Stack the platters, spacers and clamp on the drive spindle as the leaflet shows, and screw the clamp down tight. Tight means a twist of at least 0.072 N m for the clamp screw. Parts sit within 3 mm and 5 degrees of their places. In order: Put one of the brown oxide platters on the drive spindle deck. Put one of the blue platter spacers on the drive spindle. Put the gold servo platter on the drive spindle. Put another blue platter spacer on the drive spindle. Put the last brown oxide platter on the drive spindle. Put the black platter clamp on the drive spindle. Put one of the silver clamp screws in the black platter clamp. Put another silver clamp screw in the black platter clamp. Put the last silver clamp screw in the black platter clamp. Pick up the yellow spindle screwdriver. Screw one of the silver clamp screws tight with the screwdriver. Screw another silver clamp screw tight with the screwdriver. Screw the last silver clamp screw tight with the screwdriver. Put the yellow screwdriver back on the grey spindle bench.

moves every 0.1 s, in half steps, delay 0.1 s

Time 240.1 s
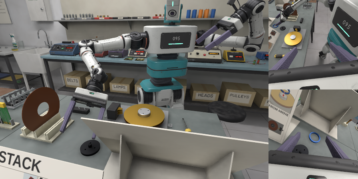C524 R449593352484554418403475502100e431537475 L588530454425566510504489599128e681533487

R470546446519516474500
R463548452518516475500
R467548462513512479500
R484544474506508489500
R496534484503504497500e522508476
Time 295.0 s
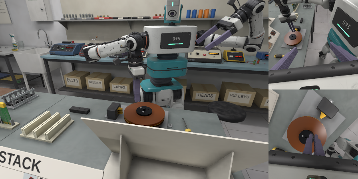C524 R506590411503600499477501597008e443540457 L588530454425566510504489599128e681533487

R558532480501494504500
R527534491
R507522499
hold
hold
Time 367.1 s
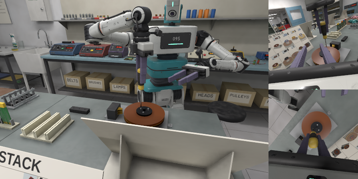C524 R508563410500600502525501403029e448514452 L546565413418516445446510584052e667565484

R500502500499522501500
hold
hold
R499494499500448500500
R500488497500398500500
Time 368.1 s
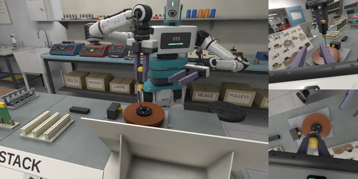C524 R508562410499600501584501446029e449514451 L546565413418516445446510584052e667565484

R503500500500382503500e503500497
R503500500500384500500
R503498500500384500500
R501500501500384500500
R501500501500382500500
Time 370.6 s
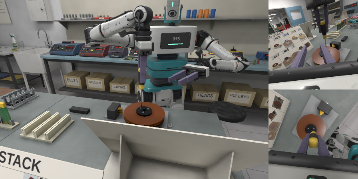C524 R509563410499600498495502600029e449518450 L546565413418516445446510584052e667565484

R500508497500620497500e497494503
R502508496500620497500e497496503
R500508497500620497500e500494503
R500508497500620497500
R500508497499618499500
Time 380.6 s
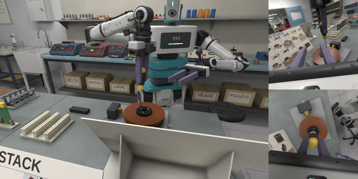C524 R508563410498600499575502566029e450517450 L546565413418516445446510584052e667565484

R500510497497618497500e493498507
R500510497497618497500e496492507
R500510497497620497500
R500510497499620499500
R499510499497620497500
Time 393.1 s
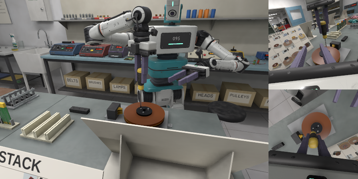C524 R508563410500600500569501428029e449517451 L546565413418516445446510584052e667565484

R501506499500406500500
R501508499500420500500
R500510500500484500500
R499510499500552500500
R497510500501584499500
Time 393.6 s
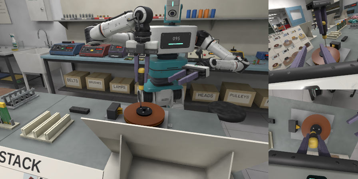C524 R508563410499600500595501469029e450517450 L546565413418516445446510584052e667565484

R497510500501590499500e493498507
R499510501500590500500e491496508
R497506500499590501500e493498507
R497506500499590501500
R497506500500590500500
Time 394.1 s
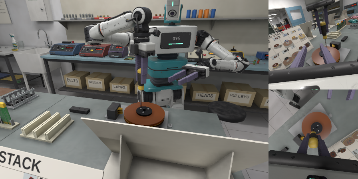C524 R508564410500600501541501409029e449517451 L546565413418516445446510584052e667565484

R499506501500588500500
R499506501500582500500e497492506
R499506501500564500500
R499506501500546500500
R500504500500524500500
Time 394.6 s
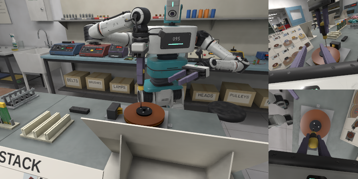C524 R508564410501600501472501404029e448516452 L546565413418516445446510584052e667565484

R500504500501508501500
hold
R499504501500502500500
hold
R500502500500496500500
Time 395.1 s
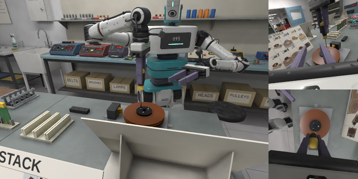C524 R508564410501600500466501406029e448516452 L546565413418516445446510584052e667565484

R499496499501462501500
R499488499501424501500
R499490499500410500500
R501500499500406500500
R500504497500406500500e503498497
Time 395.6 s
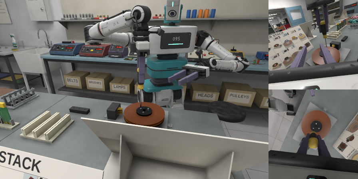C524 R507563410500600501521501402029e449516451 L546565413418516445446510584052e667565484

R500502497500406500500
R501502499500406500500
R503502500500406500500
R503506500500408500500
R501508499500420500500
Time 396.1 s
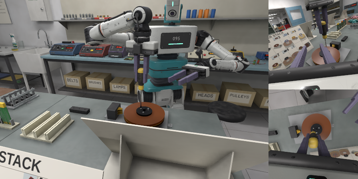C524 R508564410499600501590501457029e449517450 L546565413418516445446510584052e667565484

R500506497499484501500
R499504499499552501500e494496506
R497504500499584501500
R496504498499590501500
R497504500499590501500
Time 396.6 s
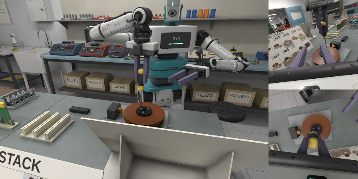C524 R508564410499600501580501440029e449517450 L546565413418516445446510584052e667565484

R497504500499590501500e493496507
R497504500499592501500
R497504500500592500500
R499504501500588500500
R499504501500584500500e496492507
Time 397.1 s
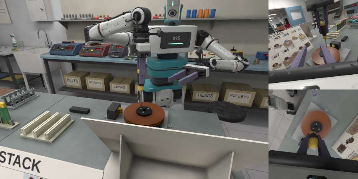C524 R508564410501600501509501400029e448517451 L546565413418516445446510584052e667565484

R499504501500568500500
R499504501500548500500
R500504500500528500500
R500504500
hold
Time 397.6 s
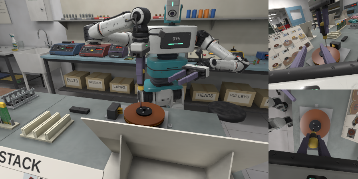C524 R508564410501600501467501406029e448516452 L546565413418516445446510584052e667565484

hold
R500494500500490500500
R499486499500468500500
R499478499500434500500
R500480500501402501500
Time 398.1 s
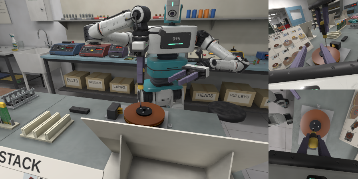C524 R507562410501600501485501401029e448516452 L546565413418516445446510584052e667565484

R501486499501390501500e506498494
R503492497500388500500e503498497
R501494499500388500500e504500496
R503496497500386500500
R506498497500386500500
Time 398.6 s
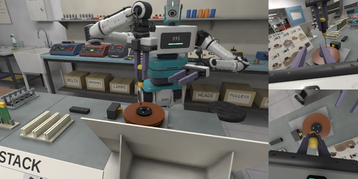C524 R508559410500600501579501438029e450515450 L546565413418516445446510584052e667565484

R509500497499388501500e507502493
R513500499499388501500e504488499
R516498499500386500500e510484496
R516500499500386500500e510496493
R514500497500388500500e509504492
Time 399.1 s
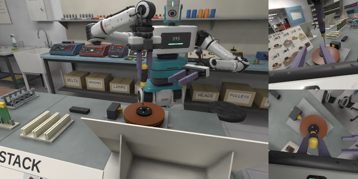C524 R511559409499600500591501541029e452514449 L546565413418516445446510584052e667565484

R514500497500388500500e510504490
R516500499499388501500e510504490
R516500499499388501500e507504493
R516500499500386500500e506492497
R513498499500386500500e504492499
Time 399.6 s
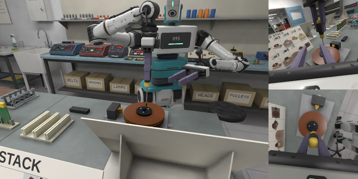C524 R515559409499600499506501600029e454515446 L546565413418516445446510584052e667565484

R508498500500388500500e501500499
R506500500500388500500
R503502500500388500500
R500504500500388500500e497508500
R499504501500386500500
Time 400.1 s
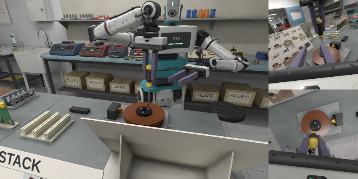C524 R517559408501600499415501552029e455516446 L546565413418516445446510584052e667565484

R499504501500386500500
R497506500500388500500e500504500
R499506499500388500500
R499504499500396500500
R499502499500436500500
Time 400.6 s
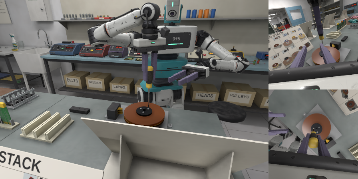C524 R517561409501600500414501449029e455518445 L546565413418516445446510584052e667565484

R500500500500478500500
hold
hold
R500504500500486500500
R499506499500474500500
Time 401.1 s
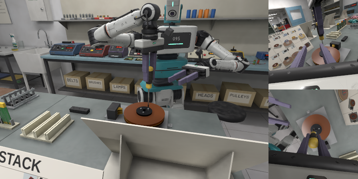C524 R516561408501600501426501433029e455519445 L546565413418516445446510584052e667565484

R499506499500482500500
R500504500500502500500
R501506501499546499500
R501508501500590500500e494492506
R501506501501608499500
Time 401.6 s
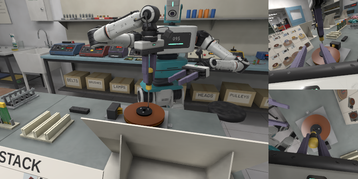C524 R516563408501600499417501444029e455520445 L546565413418516445446510584052e667565484

R503506500501610499500
R504506502501610499500
R504506502501612499500e497494503
R503504500501612499500
R504504499501610499500
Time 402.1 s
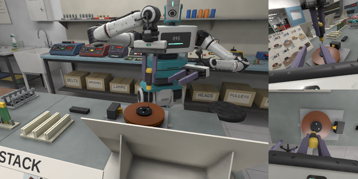C524 R517563408500600498411501546029e455518446 L546565413418516445446510584052e667565484

R504504499501610499500e501492501
R503504497500612497500
R501504499500612497500
R503504497499610499500
R503504497499610499500e501488501
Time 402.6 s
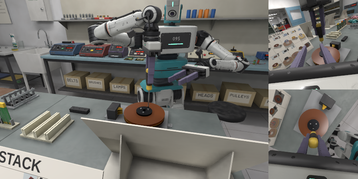C524 R517563408499600499497501600029e455516446 L546565413418516445446510584052e667565484

R502504496499612499500
R499504496500612497500
R499504496499610499500
R500504497499610499500e500490503
R500504497500612500500
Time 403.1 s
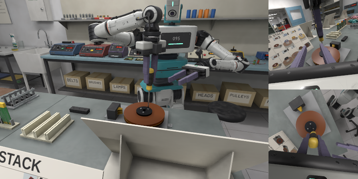C524 R517563408499600500586501551029e456514446 L546565413418516445446510584052e667565484

R497504497500612500500
R499504499499610499500
R497504500499612499500e493494507
R497504500500612500500
R499504499500610500500
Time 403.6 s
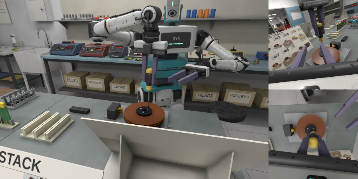C524 R517563408500600501586501449029e455512447 L546565413418516445446510584052e667565484

R499504501500610500500e497492506
R499504501500612500500
R499504501500604500500
R499504501500564500500
hold
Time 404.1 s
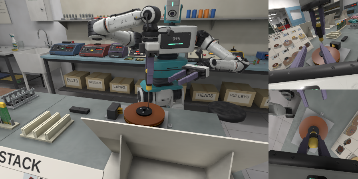C524 R516563408500600501504501400029e455510448 L546565413418516445446510584052e667565484

hold
hold
R500496497501450501500
R500488497501400501500e509496495
R500488497500384500500e506494497
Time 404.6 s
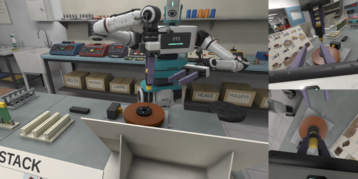C524 R517563408500600501526501404029e455511448 L546565413418516445446510584052e667565484

R501494499500384500500
R501498499500384500500
R501500499500384500500
R503500500500384500500e504504496
R503500500499382501500
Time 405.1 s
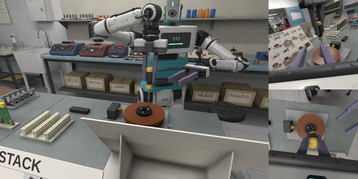C524 R517562407499600501598501481029e456512446 L546565413418516445446510584052e667565484

R503500500499382501500
R501500501501384501500
R501498501500384500500e497506500
R501500501500384500500
R500500503499384501500
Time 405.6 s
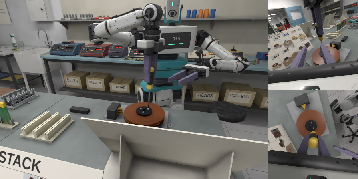C524 R517561407499600499559501581029e456514446 L546565413418516445446510584052e667565484

R500500503500382500500e494506503
R499502501500382500500
R499502501500384500500
R499504501500384500500e494508503
R499504501499384501500
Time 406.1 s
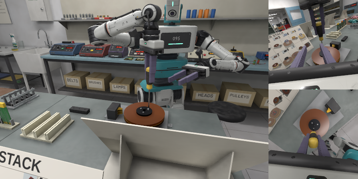C524 R517562408500600499453501588029e455516445 L546565413418516445446510584052e667565484

R499502501499384501500
R499502501500382500500e496508501
R499504501500382500500
R500506500500400500500
R501506499501484499500
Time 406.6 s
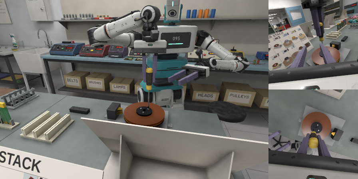C524 R517563408501600499400501497029e455519446 L546565413418516445446510584052e667565484

R503506500501572499500e497496503
R503504500500610497500
R503504500500618497500
R504504499500618497500e501490501
R504504499499618499500
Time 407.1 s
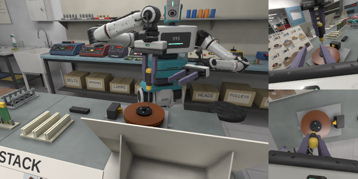C524 R517563408500600499423501564029e455518446 L546565413418516445446510584052e667565484

R503504497499620499500
R502504496500620497500
R502504496500620497500e500488503
R502504496499620499500
R502504496499618499500
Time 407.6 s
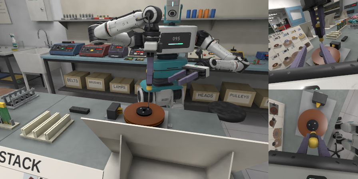C524 R517563408499600499525501597029e456515446 L546565413418516445446510584052e667565484

R502504496499618499500
R500504497499620499500
R500504497499620499500e498488504
R499504496499620499500
R497504497499620499500
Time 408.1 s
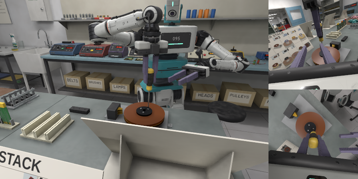C524 R517563408499600501598501520029e456514446 L546565413418516445446510584052e667565484

R499504499499618499500
R499504499499618501500e498490504
R499504499500620500500
R497504500500620500500
R499504501499618499500
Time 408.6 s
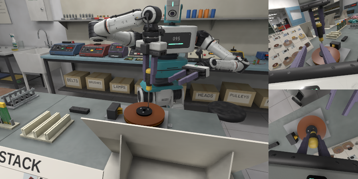C524 R517563407500600502560501420029e455512447 L546565413418516445446510584052e667565484

R499504501500610500500e496488507
R500504500500568500500
R500504500500524500500
hold
hold
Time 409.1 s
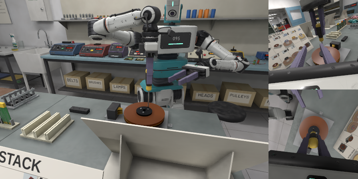C524 R516563408500600501500501400029e455510448 L546565413418516445446510584052e667565484

R499496499500452500500
R500488497500402500500
R500488497500384500500
R501496499499382501500e506502494
R501500499499384501500
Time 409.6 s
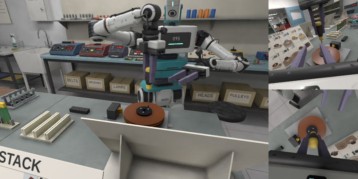C524 R516562407500600501565501424029e455511447 L546565413418516445446510584052e667565484

R503498500500384500500
R503500500501382501500
R503500500499382501500e503502497
R503500500500384500500
R501498501500384500500
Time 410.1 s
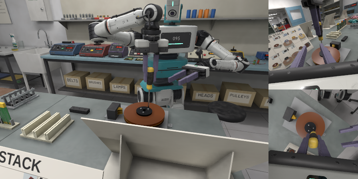C524 R517562407499600500596501526029e456513446 L546565413418516445446510584052e667565484

R501500501500384500500
R501500501499384501500e500502500
R500500503499382501500
R500498503500382500500
R499502501500384500500
